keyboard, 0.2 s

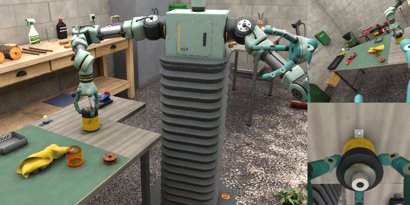R -309 565 1286, 0 100 1, -48 -2 88, 67, tips 0 -39 145, 36 22 146, -37 22 146. L 351 221 955, -100 7 5, 5 6 100, 142, tips 0 82 147, 71 -41 147, -71 -41 147. Base. Camera 661, -1 38 93, 100 2 0

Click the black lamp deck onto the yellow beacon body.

R> a1 r8 x15 L> a1
